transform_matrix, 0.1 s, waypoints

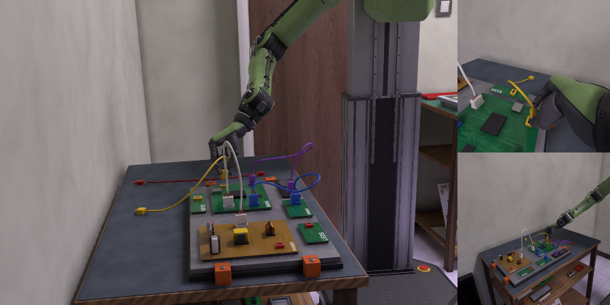R 386 -593 862, 44 -3 -90, 2 -100 4, 4, tips 6 33 124, 16 60 126, 6 45 63, -10 43 56. Base. Camera 1671 -613 1271, -96 3 -27, 4 100 -5
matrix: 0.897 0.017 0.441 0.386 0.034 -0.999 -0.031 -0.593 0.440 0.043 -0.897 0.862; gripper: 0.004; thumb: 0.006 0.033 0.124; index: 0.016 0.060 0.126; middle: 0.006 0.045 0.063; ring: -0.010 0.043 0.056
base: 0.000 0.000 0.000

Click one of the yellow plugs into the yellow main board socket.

matrix: 0.898 0.017 0.441 0.386 0.034 -0.999 -0.030 -0.593 0.440 0.042 -0.897 0.862; gripper: 0.000; thumb: 0.012 0.045 0.122; index: 0.017 0.049 0.122
